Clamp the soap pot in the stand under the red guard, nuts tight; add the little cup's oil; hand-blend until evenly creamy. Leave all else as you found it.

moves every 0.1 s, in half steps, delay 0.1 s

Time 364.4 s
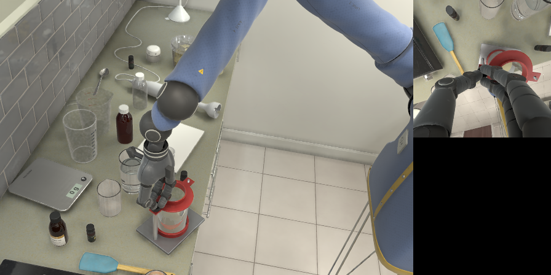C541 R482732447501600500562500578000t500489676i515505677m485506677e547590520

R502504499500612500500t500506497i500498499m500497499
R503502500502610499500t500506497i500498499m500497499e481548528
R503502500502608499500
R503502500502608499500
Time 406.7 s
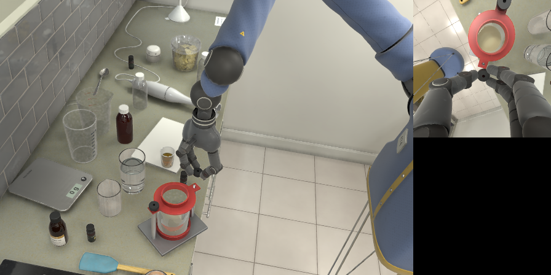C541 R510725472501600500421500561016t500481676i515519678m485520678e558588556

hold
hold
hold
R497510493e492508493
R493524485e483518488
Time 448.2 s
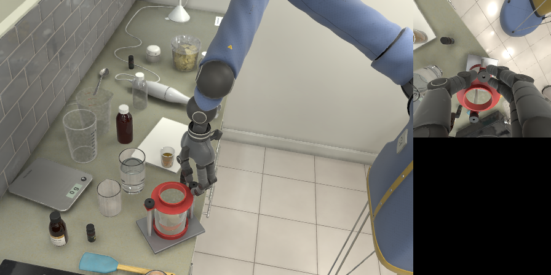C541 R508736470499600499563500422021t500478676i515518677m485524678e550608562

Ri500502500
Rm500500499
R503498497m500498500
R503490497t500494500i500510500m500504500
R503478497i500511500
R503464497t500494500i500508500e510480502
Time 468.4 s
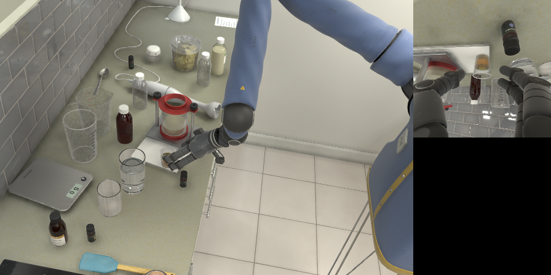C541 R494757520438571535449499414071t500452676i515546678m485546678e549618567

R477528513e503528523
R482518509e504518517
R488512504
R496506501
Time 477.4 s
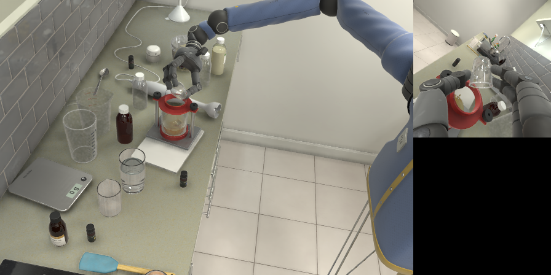C541 R492720563480524405422438501039t500466676i515526678m485529678e629665640

R502496499497500500500
hold
hold
hold
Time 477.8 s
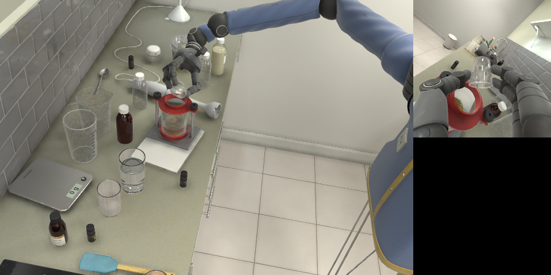C541 R492720563480520404421439504039t500466676i515526678m485529678e629667640

Ri500493498m500494499
hold
hold
hold
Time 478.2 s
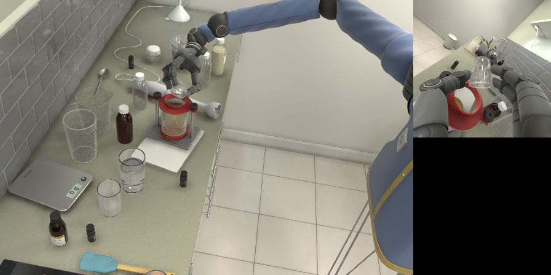C541 R492720563480520404421439504039t500466676i515526678m485530678e629667640

hold
hold
hold
R503496495507500502500e494482499
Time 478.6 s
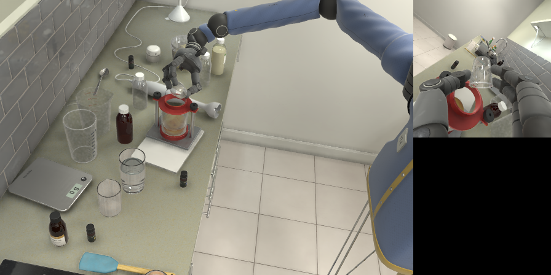C541 R492720563480520404421439504039t500466676i515526678m485530678e629667640

R504496492517500505500
R503494487528500509500
R504496486534500511500
R506494485538500513500
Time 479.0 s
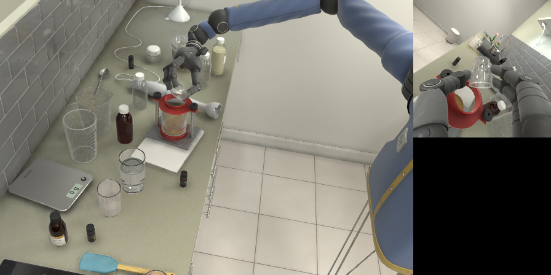C541 R492721562479529407423436498039t500466676i515526678m485529678e629661640

R507496487540500511500
R506496488540500511500
R504494486539500510500
R504492486539500510500
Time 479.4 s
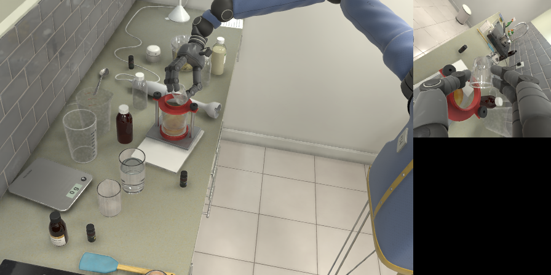C541 R493721560475551418429432480039t500466676i515526678m485529678e629650640

R504492486540500511500e496456495
R504490486538500513500e494456492
R504490486537500511500
R506488488539500510500
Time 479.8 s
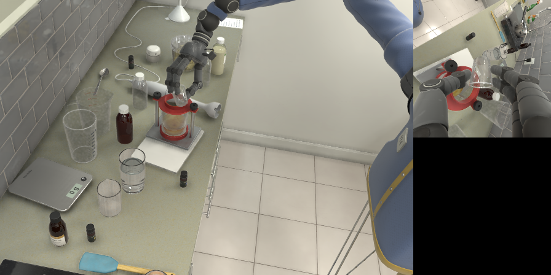C541 R493721559469569434435434461039t500466676i515526678m485529678e629641639

R504486489540500511500
R504486489540500511500
R506488488539500510500
R504490489537500511500e477464485
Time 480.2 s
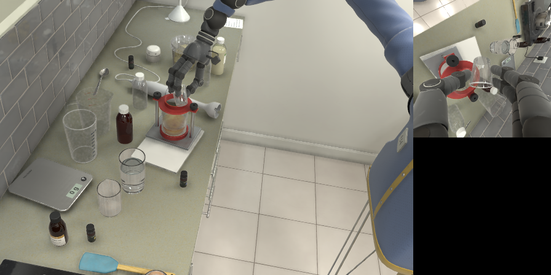C541 R494719557463582456440442444039t500466676i515526678m485529678e627634637

R504492489537500511500
R504492489537500511500
R504494492539500510500
R504496492540500511500
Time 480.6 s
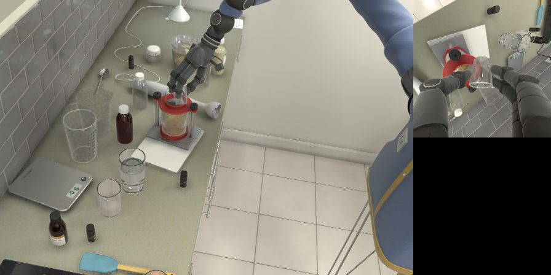C541 R494718556456587478445454430039t500466676i515526678m485529678e622626634

R504496492538500513500e460464473
R504498492537502511500
R502500493537502511500
R502504496540500511500
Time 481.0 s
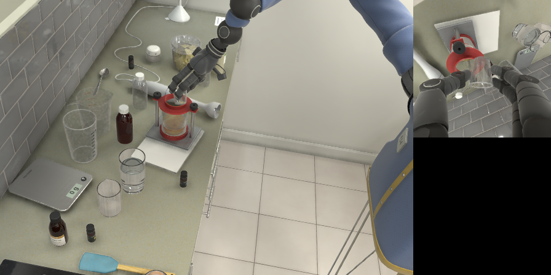C541 R494718556448586502448471420039t500466676i515526678m485529678e614618628

R502506496540500511500
R501506489537502511500e424466443
R498506478536502510500e411464431
R495504455528500509500e408468425
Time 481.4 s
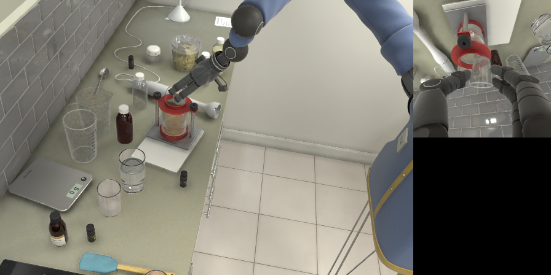C541 R494719556441577524450489414039t500466676i515526678m485529678e600611618

R490506436517500505500e410476421
R487514418e408486415
R486528406e407498413
R485552412500502500500
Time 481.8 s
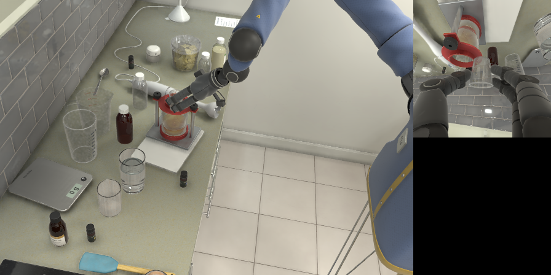C541 R492721545438571534450498413039t500466676i515526678m485529678e581605601

R487574423
R491590441
R494596451e433564449
R498602466e444570463
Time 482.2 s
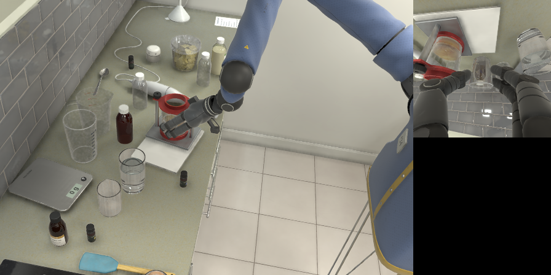C541 R489736529439571535449499414039t500466676i515526678m485529678e562611584

R501602476e455574472
R501584489
R502560493
R502530496
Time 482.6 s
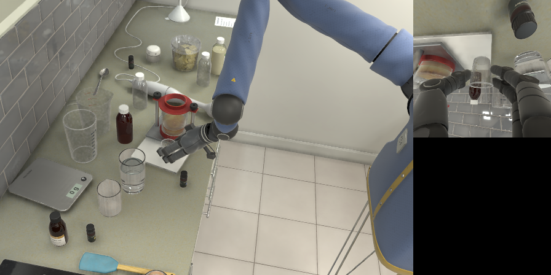C541 R488757524439571535449499414039t500466676i515526678m485529678e551625576

hold
hold
hold
hold
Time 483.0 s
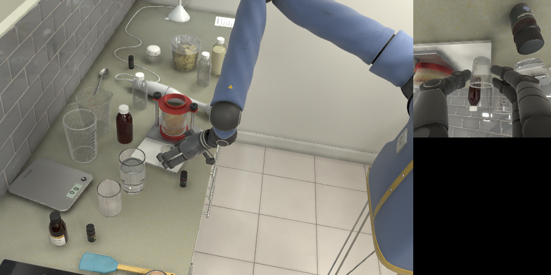C541 R488761524438571535450498414039t500466676i515526678m485529678e550628576

R503500497
R503504497
R503506497
R500506497
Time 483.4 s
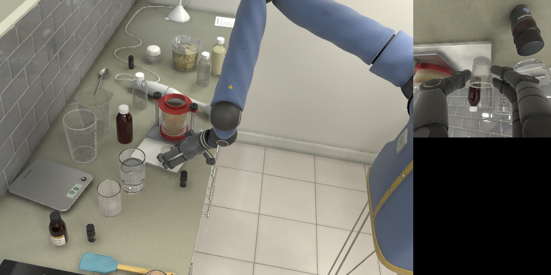C541 R488762524439571535450498414039t500466676i515526678m485529678e550629576

R500504497
R500504497
R503506497
R503506497
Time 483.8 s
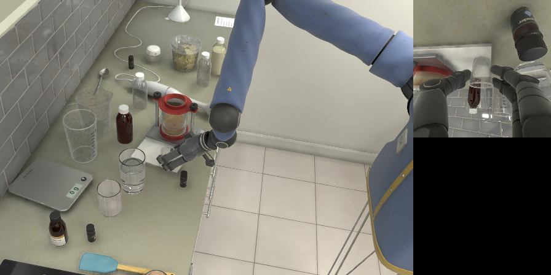C541 R488763524439571535450498414039t500466676i515526678m485530678e550630576

R503496497
hold
hold
hold
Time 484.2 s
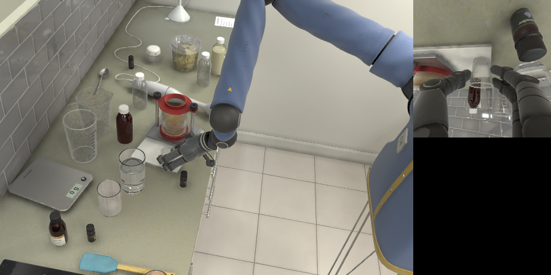C541 R488763524438571535450498414039t500466676i515526677m485529678e550631576

hold
hold
hold
Rt500505499i500496499m500497500
